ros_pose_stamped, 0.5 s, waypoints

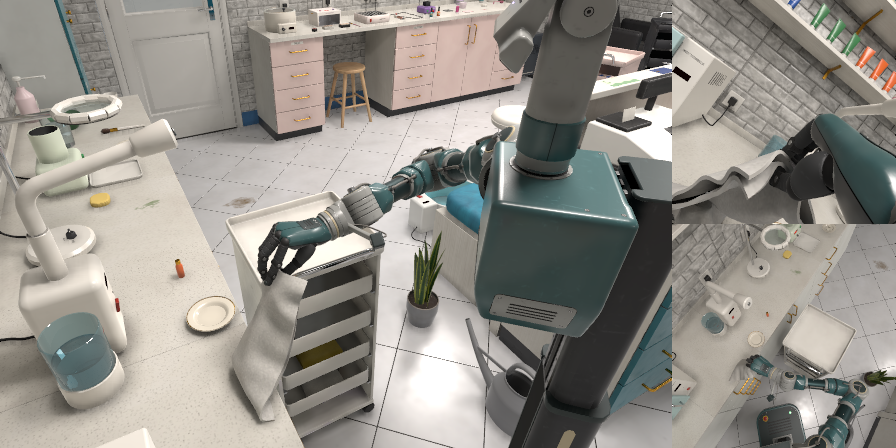R 460 45 1059, 44 52 -73, 49 54 68, 4, tips 15 34 126, 22 53 127, 4 52 126, -13 49 122, -28 49 110. Camera 150 605 1610, 26 -78 -57, -95 -30 -1
pose: {position: {x: 0.4601, y: 0.0451, z: 1.0588}, orientation: {x: 0.331, y: 0.870, z: 0.344, w: 0.121}}
gripper: {position: 0.0041}
thumb: {thumb_x: 0.0151, thumb_y: 0.0336, thumb_z: 0.1258}
index: {index_x: 0.0222, index_y: 0.0534, index_z: 0.1266}
middle: {middle_x: 0.0038, middle_y: 0.0520, middle_z: 0.1258}
ring: {ring_x: -0.0132, ring_y: 0.0487, ring_z: 0.1219}
little: {little_x: -0.0277, little_y: 0.0487, little_z: 0.1097}

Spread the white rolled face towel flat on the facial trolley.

pose: {position: {x: 0.5004, y: -0.0318, z: 1.1252}, orientation: {x: 0.356, y: 0.877, z: 0.302, w: 0.115}}
gripper: {position: 0.0000}
thumb: {thumb_x: 0.0158, thumb_y: 0.0523, thumb_z: 0.1199}
index: {index_x: 0.0204, index_y: 0.0423, index_z: 0.1222}
middle: {middle_x: 0.0042, middle_y: 0.0476, middle_z: 0.1234}
ring: {ring_x: -0.0125, ring_y: 0.0461, ring_z: 0.1207}
